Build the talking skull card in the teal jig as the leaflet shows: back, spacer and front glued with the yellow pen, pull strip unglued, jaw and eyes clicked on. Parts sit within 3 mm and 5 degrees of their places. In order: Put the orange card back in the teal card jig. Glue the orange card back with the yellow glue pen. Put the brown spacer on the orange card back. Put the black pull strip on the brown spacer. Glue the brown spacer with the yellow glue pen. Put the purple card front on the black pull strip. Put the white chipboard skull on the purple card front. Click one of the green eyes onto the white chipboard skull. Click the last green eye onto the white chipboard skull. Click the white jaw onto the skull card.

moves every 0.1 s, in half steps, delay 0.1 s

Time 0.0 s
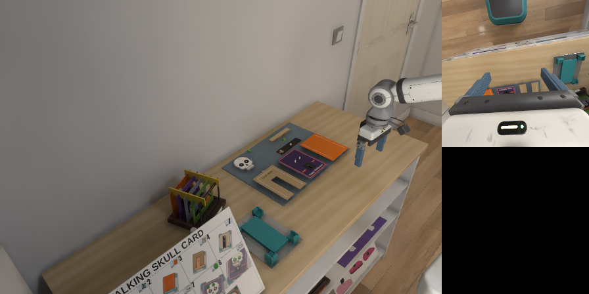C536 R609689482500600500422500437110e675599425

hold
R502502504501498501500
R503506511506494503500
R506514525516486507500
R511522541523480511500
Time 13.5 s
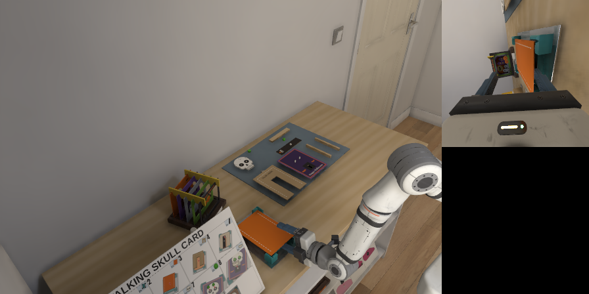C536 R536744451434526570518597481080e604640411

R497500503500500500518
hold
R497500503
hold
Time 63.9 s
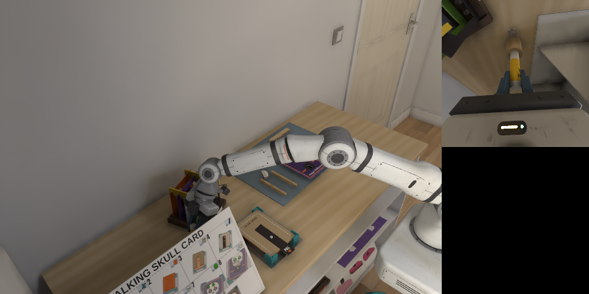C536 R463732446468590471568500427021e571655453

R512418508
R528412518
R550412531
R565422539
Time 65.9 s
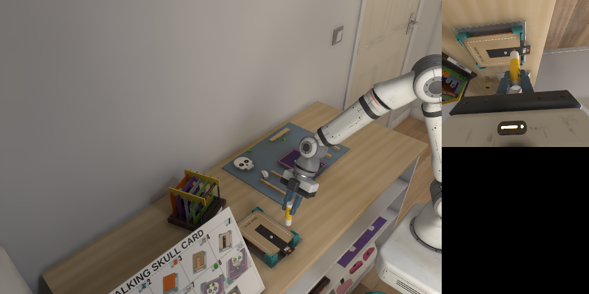C536 R543724457468590470568500427021e625605454

R506514500
hold
R500500500
hold
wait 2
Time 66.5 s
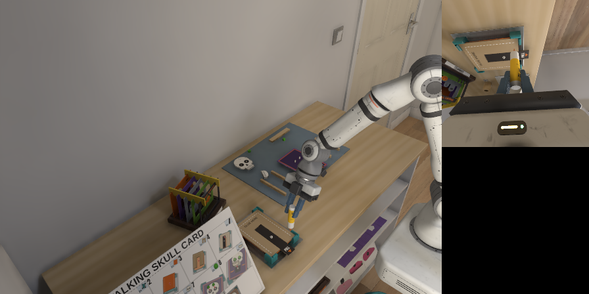C536 R544726457468590471568500427021e624605455

R500516500
R501534502
R500538503
R500530503
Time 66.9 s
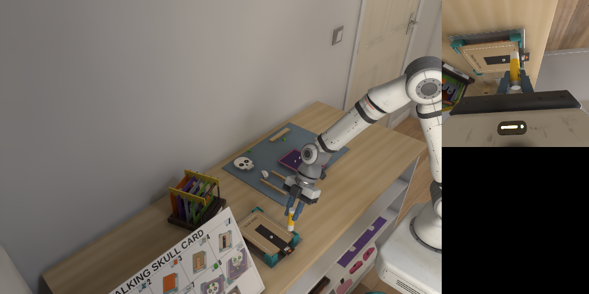C536 R544731457468590470568500427021e621607456

hold
R503504500
hold
hold
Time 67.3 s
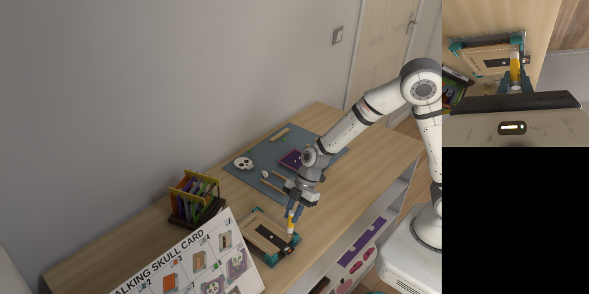C536 R544733457468590470568500427021e619608457

R491502511
R479502521
R471500530
R468500533
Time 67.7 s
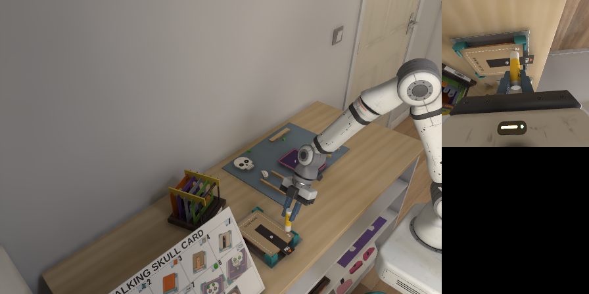C536 R542733460468590470568500427021e617609458

R466500534501500502500
R466500534
R466500534
R468500536
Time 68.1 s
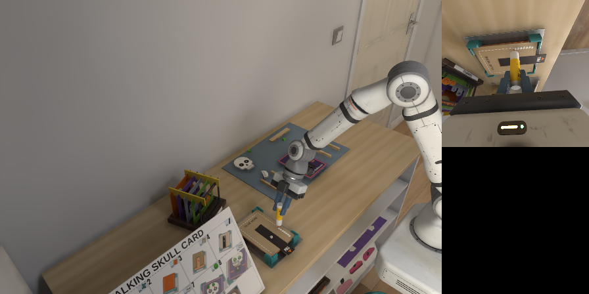C536 R535733467468590470568500427021e613612461

R468500536
R468500533
R468500533
R468500533
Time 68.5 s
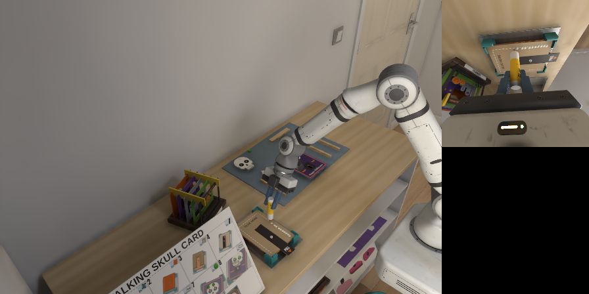C536 R528733474468590470568500427021e609615465

R468500536
R468500533
R465500527
R463500516
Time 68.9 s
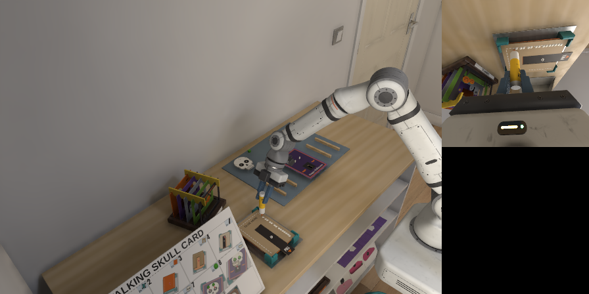C536 R521733481468590470568500427021e604619469

R465500496
R466498476
R466498466
R466500466
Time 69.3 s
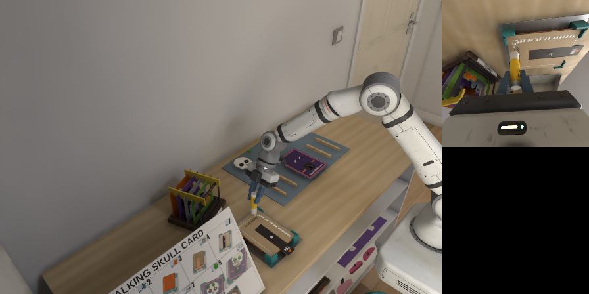C536 R514733480468590471568500427021e600622469

R467500468
R467500468
R466500466
R467500465
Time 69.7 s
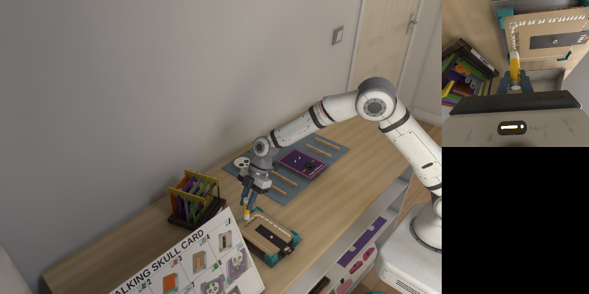C536 R507733473468590471568500427021e596624466

R478500466
R493500464
R511500464
R527500464
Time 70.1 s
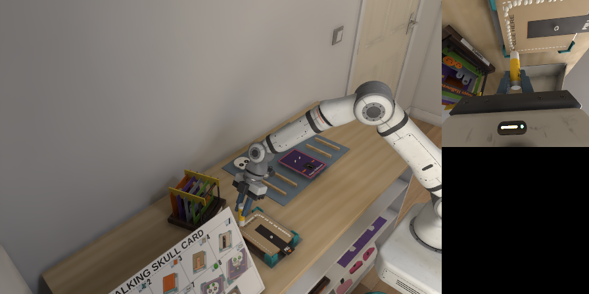C536 R503733465468590471568501427021e594625463

R534500466
R534500466
R534500466
R534500466
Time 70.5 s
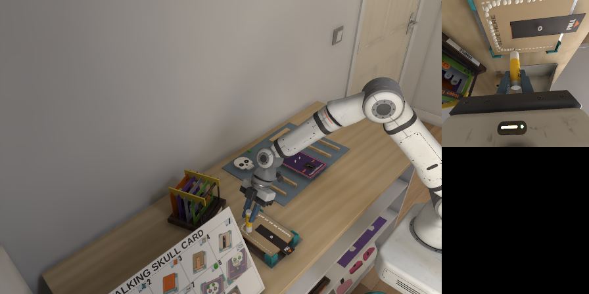C536 R510733458468590471568501427021e598621459

R534502466
R531502465
R532502464
R534502466
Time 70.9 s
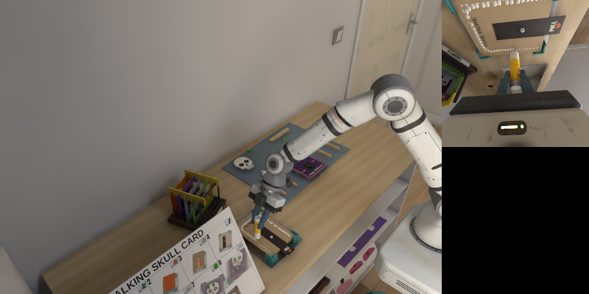C536 R516733451467590471568501427021e602617455

R534502466
R532502464
R532502464
R532500467
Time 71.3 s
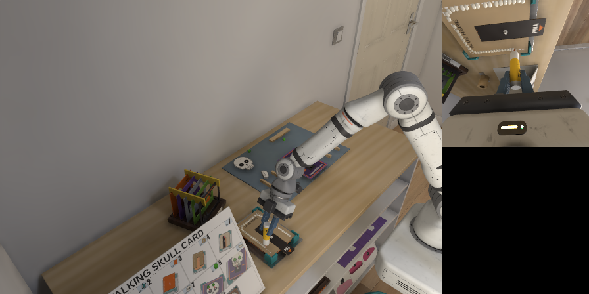C536 R523733444467590471568501427021e606614452

R521486479
R506474492
R500478500
R498490501
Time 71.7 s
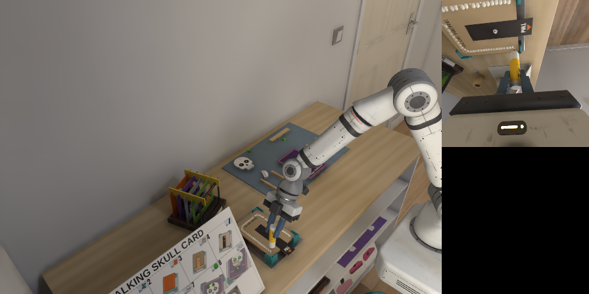C536 R527730440468590471568501427021e611611449

hold
hold
hold
R502496499
R498488501
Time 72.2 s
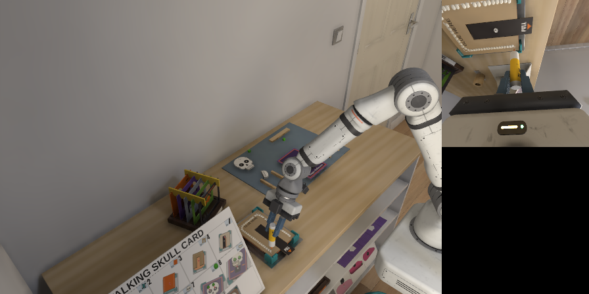C536 R527729440468590471568500427021e611611449

R485470507
R466452519
R441450530
R422456541
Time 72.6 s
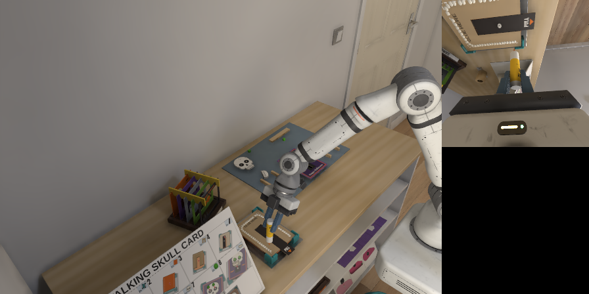C536 R523724442468590471568500427021e612610450

R410466549
R404470548
R403474544498500501500
R399478539
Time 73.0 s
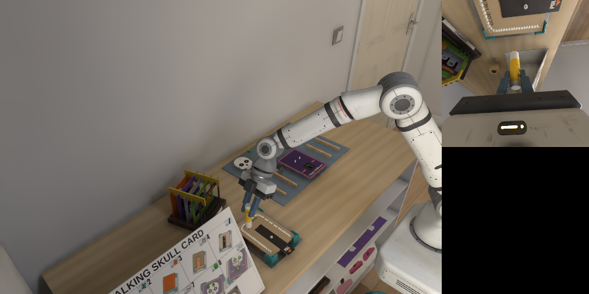C536 R506716451469590470568500427021e603616454

R397484531
R395490516
R397502491
R402514469
